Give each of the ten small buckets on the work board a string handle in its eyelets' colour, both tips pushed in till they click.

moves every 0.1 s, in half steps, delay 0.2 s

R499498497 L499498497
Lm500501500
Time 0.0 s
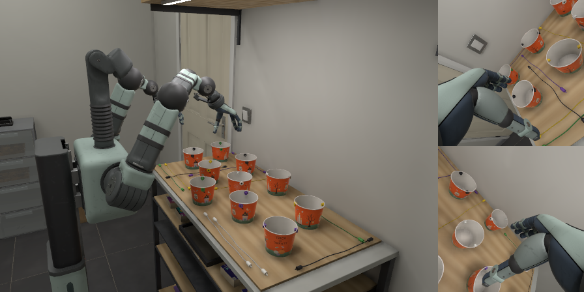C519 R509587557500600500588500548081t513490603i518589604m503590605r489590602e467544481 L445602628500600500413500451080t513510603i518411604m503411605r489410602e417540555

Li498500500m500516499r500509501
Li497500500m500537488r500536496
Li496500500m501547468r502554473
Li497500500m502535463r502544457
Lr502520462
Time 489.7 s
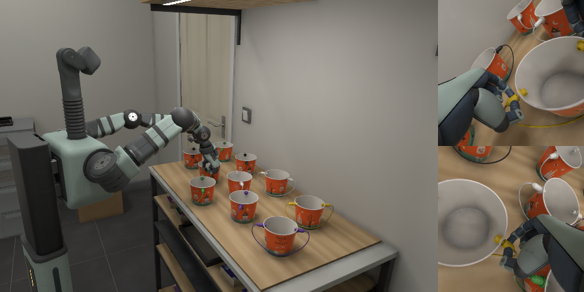C519 R490649593461589522588543481001t512529590i516546592m505538553r491537547e467571527 L492650628505598482400505498001t514472590i516453591m506462553r492464547e399592609

R496500507503498535500 L497500483498502463500
R496498504503498530500 L496500485498502468500
R496498504503498508500 L499500484499502493500
R496498504501498485500 L499502484499502515500
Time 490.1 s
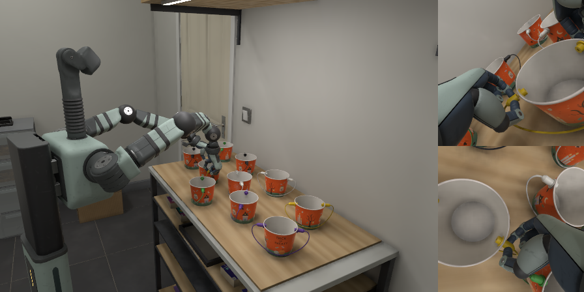C519 R490649593441577523575563481001t512529590i516546592m505538553r491537547e469576529 L493650628528594481404529498001t514472590i516453591m506462553r492464547e391588617

R494496504500500482500t507516492 L500500482500502518500
R496498504500500491500
hold
R496498507
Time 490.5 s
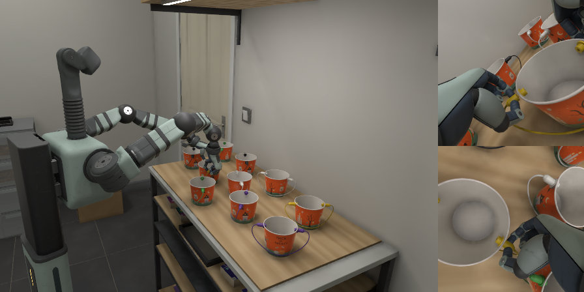C519 R490649593442578523576562481001t512529590i516546592m505538553r491537547e469576528 L493650628528594481404528498001t514472590i516454591m506462553r492464547e392588616

R495498506499498497500 L500502487501502503500
R495498506499498484500 L501502485501502516500
R495498506501498476500 L501502485501502530500
R495498506501500494500 L501502485500502536500
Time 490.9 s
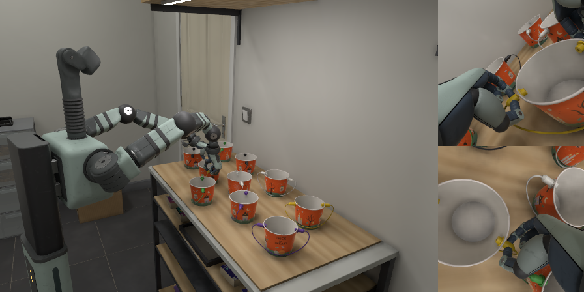C519 R490649593444579523577560481001t512529590i516546592m505538553r491537547e469575528 L493650628525595481403525498001t514472590i516454591m506462553r492464547e392588616

R496498507502500514500 L502502483500502531500t505486494
R498498508500498504500 L500502482498502508500
R497498510501498485500 L496502482498502481500
R493498510500498496500t508517492i504484489 L491502482498502468500
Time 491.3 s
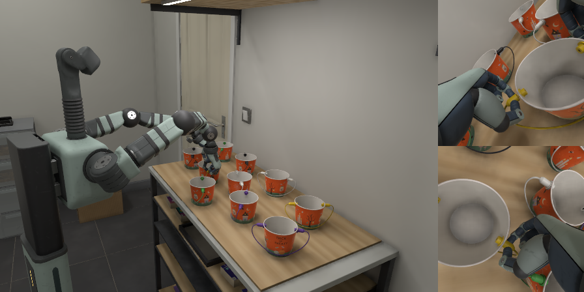C519 R490649593447582523580557480001t513528590i516546592m505538553r491537547e469575528 L492650628505598481400504498001t514472590i516454591m506462553r492464547e399592609

R493498510502500514500 L494502481498504463500
R497500510503500504500e500516513 L498502481498504463500
R498498508501498485500e496504509 L501502480498502468500
R495498506500498496500 L499502479497502492500
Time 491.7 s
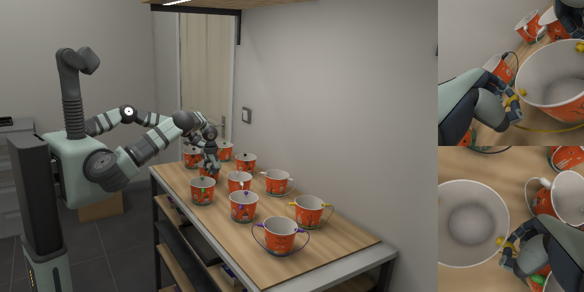C519 R490649593447582523580557480001t513529590i515546592m505538553r491537547e468575529 L492650627523596481403522498001t514472590i516453591m506462553r492464547e393588615

R495500506501498516500 L500500482498502517500
R496500507502500519500 L502500483500504518500
L503500481500502509500
hold
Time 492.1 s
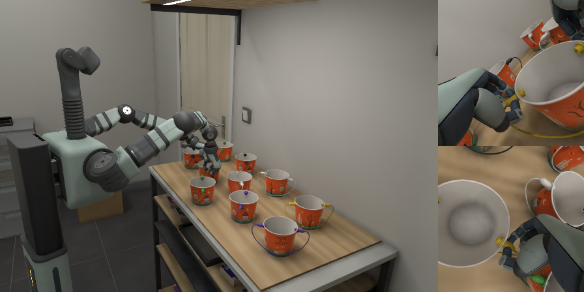C519 R490649594447581523580557481001t513529591i515546592m505538553r491537547e469576529 L492650627529594480404529497001t514472590i516454591m506462553r492464547e391588617

L497502483
hold
R497498505502498501500
hold
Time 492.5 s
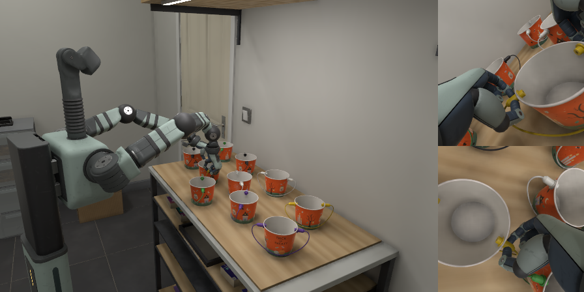C519 R490649594444579523577560480001t513529591i515546592m505538553r491537547e469577529 L493650627526595481403526497001t514472590i516454591m506462553r492464547e392588616

R496498503 L500500487
R496498498500500500500 L498498490500502500500
R497498496 L499498493
R497498496501502498500 L498498495503500499500t504489495i502512491
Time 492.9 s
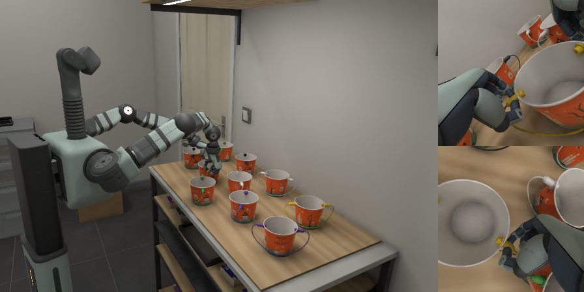C519 R490649594443579523577561481001t513529591i515546592m505538553r491537547e469577529 L493650627526595481403526497001t514472590i516454591m506462553r492464547e392588616

L498498495t501496499i501505498
L498496495500500500500t499500500i499500500
Lt499501500i499499500
hold
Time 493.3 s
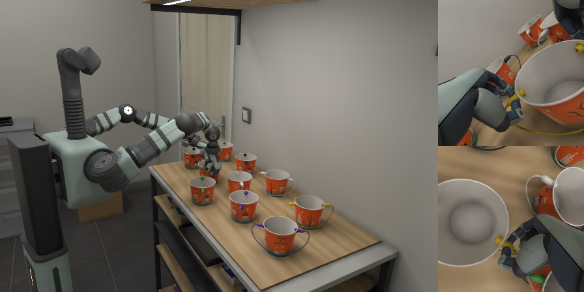C519 R490649593444579524577560481001t514528591i515546592m505538553r491537547e470576527 L493650627526595481403526498001t515472590i516454591m506462553r492464547e392587616

Lt500501499i500499499
R499500497 L496500498t500503500i500497500
Lt500507501i499491499m500501503r500501502
Lt500507500i499489499m500501506r500501504
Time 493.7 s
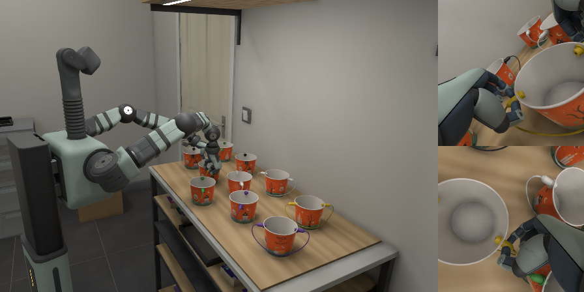C519 R490649593444579524577560481001t515528591i516546592m505538553r491537547e470576528 L493649627526595481403526498003t514473590i515452592m506462553r492464547e392587616

Lt500504500i499492500m500501506r500500505
Lt500501500i499497501m499500505r500501505
Lt500499500i500501501m499500504r500501504
Lr500501503
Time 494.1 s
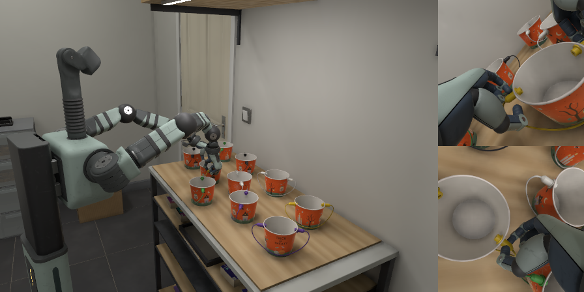C519 R490649593444579524577560481001t516528591i516546592m505538553r491537547e470576528 L493650627526595481403526498015t514480590i514441591m506464558r492465550e392587616

Lr500500502
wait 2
Li500502499
hold
R497500496 L496500498
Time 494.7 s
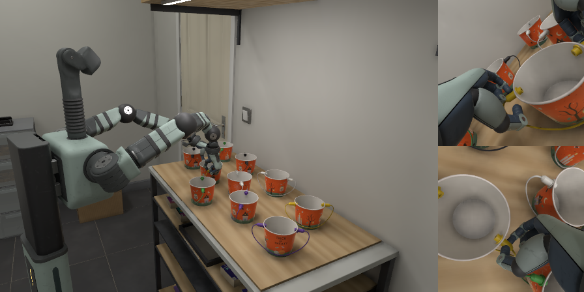C519 R490649593444579524577560481001t517528591i516546592m505538553r491537547e470576528 L493650627526595481403526498014t514479590i514441592m505464562r492466555e392587616

hold
hold
hold
L507500504498508499500
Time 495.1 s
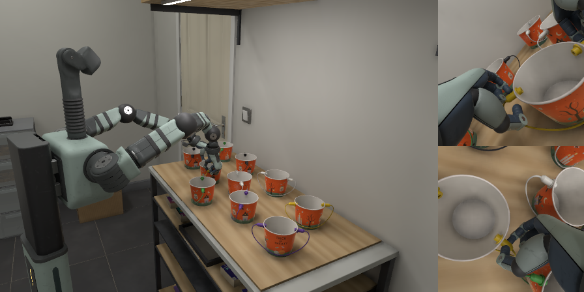C519 R490649593444579524577560481001t517528591i516546592m505538553r491537547e470576527 L493650627526595481403526498013t514479590i514442591m505464562r492466555e392587616

L516502508496514500500
L513502506
L502498501498504499500i500499500
L497496496
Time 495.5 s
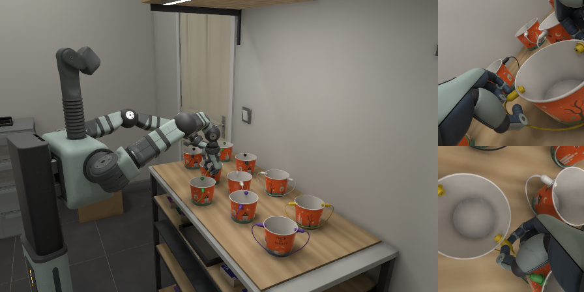C519 R490649593444579524577560481001t517528591i516546592m505538553r491537547e470576527 L495650628524594477403525503013t514479590i514443591m505464562r492466555e394593615

hold
hold
L506498496
L515498496t500499500i500501500
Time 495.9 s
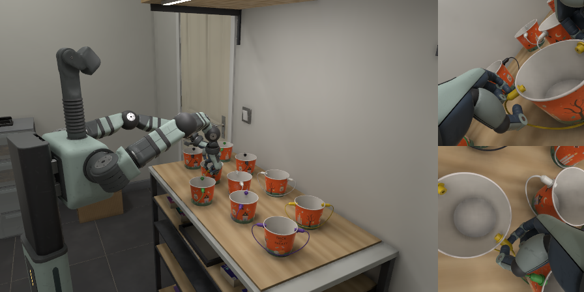C519 R490649593444579524577560481001t517528591i516546592m505538553r491537547e470576527 L495650628524594477404526504013t514479590i514442591m505464562r492466555e395595615

Lt500495500i500505500
L502500496
Li501505500
Lt501498500i501505500
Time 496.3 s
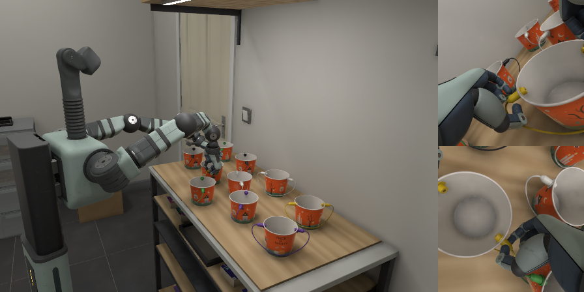C519 R490649593444579524577560481001t517528591i516546592m505538553r491537547e470576527 L498650628524594477403526504011t514478590i514443591m505464562r492466555e397598613

Li501505500
Lt500499500i500505500
Lt500498500i499500500
Rt502517491 Lt500497500
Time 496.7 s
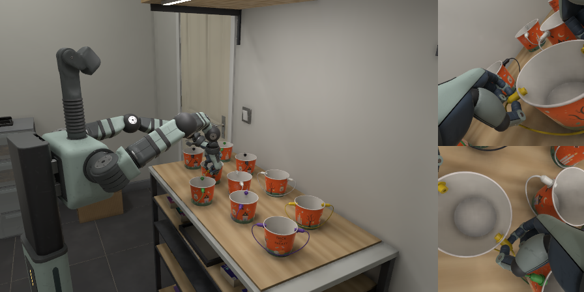C519 R490649593444579524577560481001t517528591i516546592m505538553r491537547e470576527 L498650628524594477403526504004t515473590i515450592m505464562r492466555e397598613

Lt500501500i500501500
Lt500496497i501508496m500500499r500500499
Lt501490494i503514493m500500497r500500497
Lt502485491i503515490
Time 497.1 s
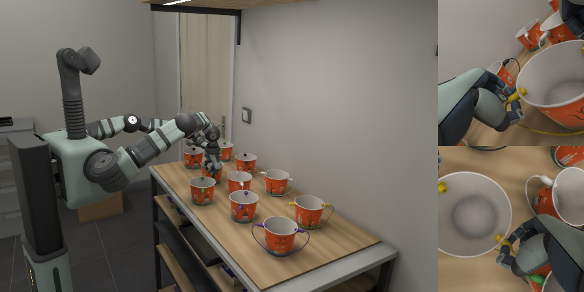C519 R490649593444579524577560481001t517528591i516546592m505538553r491537547e470576527 L498650628524594477403526504003t515472591i515449592m505464562r492466555e397598613

Li503513492m500500497
Lt502484492i503514492m500500497r500500498
Lt502485492r500500498
Li503514491m500500497r500500498
Lr500500498
hold
R496500498500500509500 L495498497499500493500m500499498r500500498
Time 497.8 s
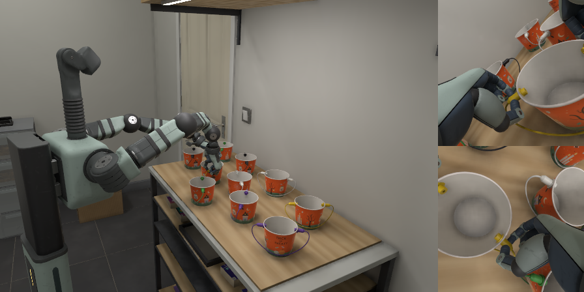C519 R490649593444579524577560481001t517528591i516546592m505538553r491537547e470576527 L498650628524594477403526504000t515471590i516453591m505464556r492466550e397598613

R498500499503500521500 L496498496497502479500
R499500502 L496498496
R498500504499500493500 L496500494501502507500m500499499r500499499
R496498503494500472500 L497498492506502528500
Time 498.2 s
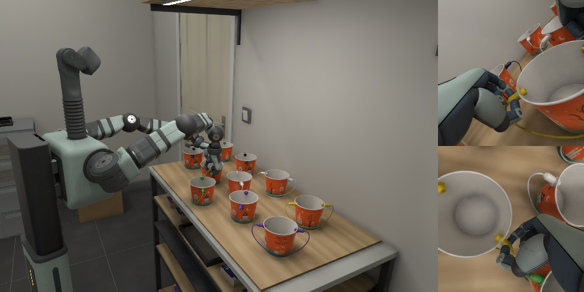C519 R490649593437574525572567481001t517528591i516546592m505538553r491537547e470578528 L498650628532591476406534504000t515471590i516453591m505463554r492466548e396598615

R495498502493500465500t502516491i504484488 L498498490507502535500
R496498503 L496498489
R498500504502500505500 L495500488498500495500r499499499
R499500506505500525500 L492500489495500475500
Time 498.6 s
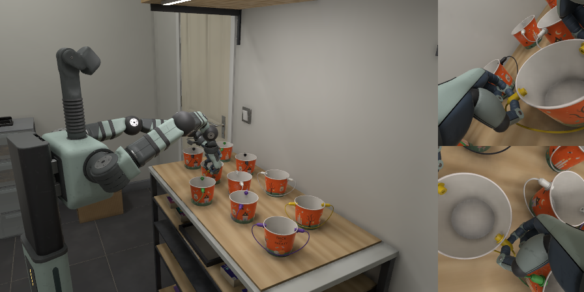C519 R490649593451584522582554479001t516528590i515546592m505538553r491537547e468575529 L498650628516596479402518506001t514471590i516453591m505462553r492465548e400600611

R499502506507500535500 L493500487492502467500
R496500507505500521500 L494500486495502479500
R496498507499498493500 L496500485501502507500
R496496504494498472500 L499498484506502528500
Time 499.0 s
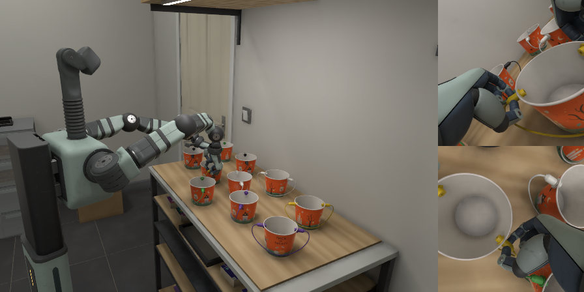C519 R491649594437574525571568481001t515528590i516546592m505538553r491537547e469578530 L497650628532592476406534505001t513471589i516453591m505462553r491464547e396598615

R494496504494498463500 L500498482507502535500
R496498504497500479500
R497498505502500505500 L496500485498500495500
R499498506504500518500 L496502487496500482500
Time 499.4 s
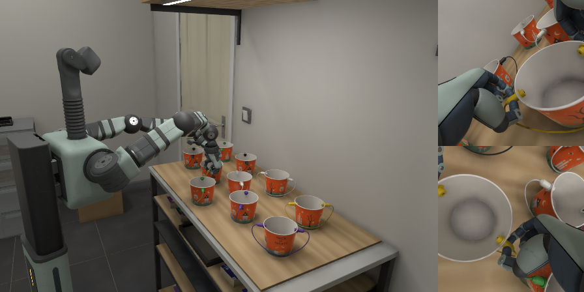C519 R491649594451584522582553479001t514528590i515546592m505538553r491537547e468576530 L497650627516596479402518506001t513471589i516453591m505462553r491464547e399598611

R496498507504498513500 L495500488496502487500
hold
hold
Lt505485492
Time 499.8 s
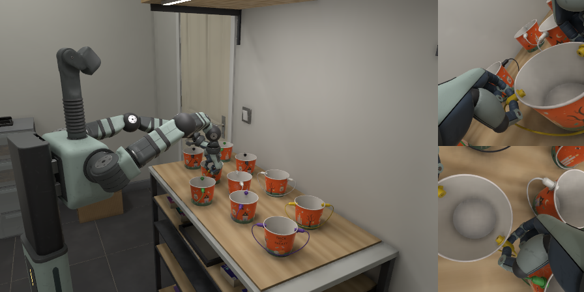C519 R491649594444579524577560480001t514528590i515546592m505538553r491537547e469577530 L497650627524594477403525505001t512470589i516453591m505462553r491464547e397597613

hold
R496496503 L498500486500504500500
R496498500 L499500488500510500500
R495498497501500498500t503509496i502491494 L502500492500512500500t503492497i502508496
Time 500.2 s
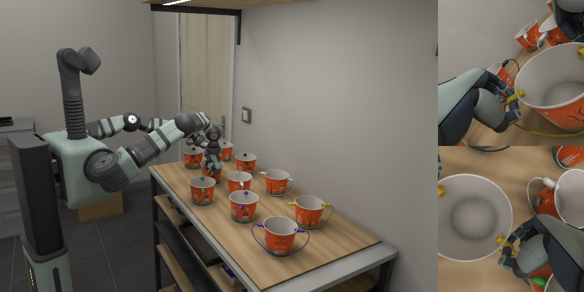C519 R491649594444579524577561480001t514528590i515546592m505538553r491537547e469577530 L497650627524594477404526505001t512470589i516453591m505462553r491464547e397597613

R495498497t499500500i500499500 L501502494502512501500t499500500i500501500
Rt499500500i500501500 L498502495502510501500t499500500i499500500
R496498498t500499500 L494500495t499501500i499499500
Ri500501499
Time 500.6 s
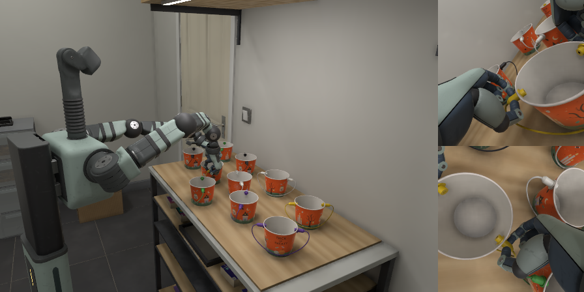C519 R490649594444579524577561480003t514527591i515547593m505538553r491537547e469577528 L498650627522594475404526512002t513472590i516452592m505462553r491464547e400604611

Rt500499500 Lt500501499i500499499
R499498497t499496500i499505500 Lt500505500i500495499
Rt499491500i498512499m500499504r500499504 L493496496t501509500i499490499m500501504r500501504
R503486495500498500500t500492501i499510500m500498506 L491484500500498500500t501507501i499492500m500500505r501502505
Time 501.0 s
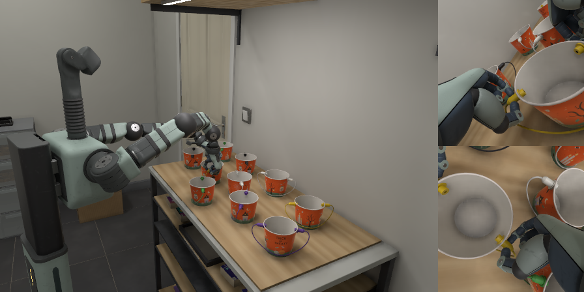C519 R490649594444579524577560480005t514526591i515549592m505538553r491537547e469576528 L498650627522594475404526514004t512473590i515450592m505462553r491464547e401607610

R508468488502496496500t500497500i499505500m500499506r500499504 L488464505499494502500t501502500i499496500m500500505r501502506
R506450483504490493500t501501500m500500505r500499504 L488446514499488502500t501499500m500500505r500501505
R493438474503484490500t500503499i500499500m500501504r500499504 L491436522500482504500m500501504
R485440472504482488500r500499504 L483442521501480507500m500501503r500500502
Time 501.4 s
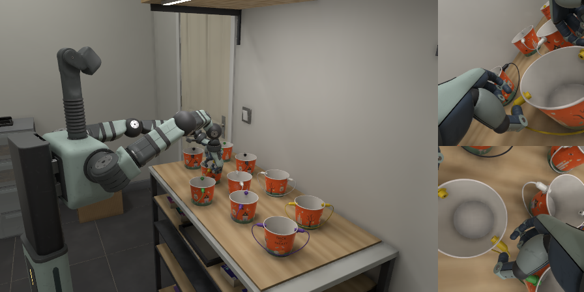C519 R492645592445580523579559483017t514518591i514559592m505536559r491535551e469575528 L498646629522594475404525511015t514480590i514442591m505462558r492466552e400603611

R485456477504484488500 L465458512499480506500
R489468481505484489500t500501500 L449472508499480506500m500500501
R490472484505484489500 L443476507499480506500
R490474479505480487500 L428476504499476506500
